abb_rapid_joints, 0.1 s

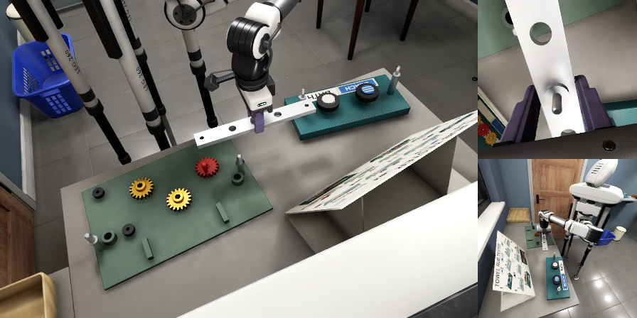R joints -26 107 81 126 71 87 38, 530 -239 967, 0 0 -100, -66 75 0, 37. Torso joints 603. Camera 770 -746 1580, -31 51 -80, 91 39 -10
MoveAbsJ [-26.4,107.1,80.5,125.8,70.7,87.4,38.0], vmax, fine, tool0;
g_MoveTo 37.4;
Set_torso [603.0];

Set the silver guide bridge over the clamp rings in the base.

MoveAbsJ [-38.2,105.8,76.0,128.6,68.9,90.7,47.3], vmax, fine, tool0;
g_MoveTo 27.4;
